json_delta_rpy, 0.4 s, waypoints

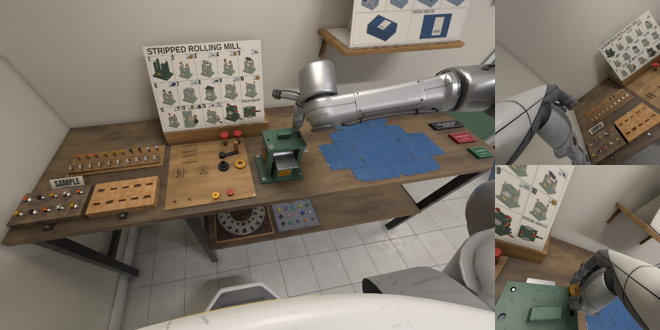R 605 -256 175, -1 0 -100, 90 -44 -1, 17, tips 16 33 135, 26 68 136, 6 64 134, -12 47 60. L 435 518 444, 0 0 -100, -100 0 0, 104, tips 9 10 133, 25 -112 135, 6 -113 135, -11 -113 131. Base. Head -9 51. Camera 129 -9 599, 61 -10 -78, -16 -99 0

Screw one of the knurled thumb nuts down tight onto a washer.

{"right": {"position": {"x": -0.4, "y": -1.3, "z": 0.0}, "rotation": {"roll": 0.2, "pitch": -0.3, "yaw": 50.4}, "grip": 0.20, "thumb": {"thumb_x": 0.0, "thumb_y": -1.3, "thumb_z": -0.1}, "index": {"index_x": 0.1, "index_y": 3.7, "index_z": 0.2}, "middle": {"middle_x": 0.0, "middle_y": 3.2, "middle_z": 0.1}, "ring": {"ring_x": 0.0, "ring_y": 0.1, "ring_z": 0.0}}, "left": {"position": {"x": -0.6, "y": -2.5, "z": 1.7}}, "base": {"forward": 0.2, "left": 0.1, "turn_left": 0.1}}
